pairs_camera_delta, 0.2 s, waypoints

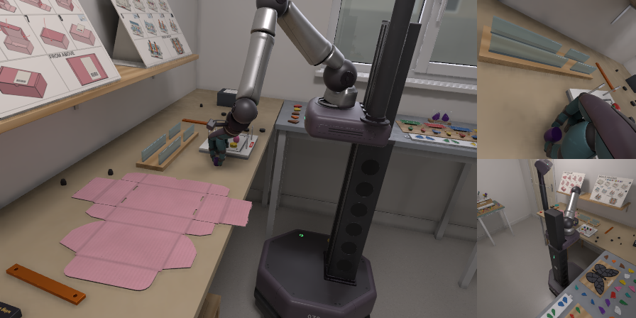R -77 3 1164, -7 91 41, -60 -37 71, 11, tips 15 27 125, 15 62 126, 6 44 74, -10 40 66, -22 39 60. Base. Camera 1294, 7 -91 -42

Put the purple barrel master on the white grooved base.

position x=+0 y=+0 z=+0 grip=-11 thumb thumb_x=+1 thumb_y=+7 thumb_z=-2 index index_x=+1 index_y=-7 index_z=-3 middle middle_x=+0 middle_y=+0 middle_z=-2 ring ring_x=+0 ring_y=+0 ring_z=-2 little little_x=+1 little_y=+0 little_z=-2 | base forward=+0 left=+0 turn_left=+0.0
